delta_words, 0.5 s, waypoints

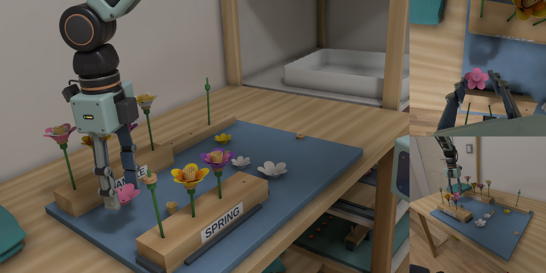R -184 363 644, 0 100 0, 34 0 94, 59. Base. Camera 470, -4 40 92, 99 10 0

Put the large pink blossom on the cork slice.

R right 43 up 120 near 52 ccw 13 B500500500
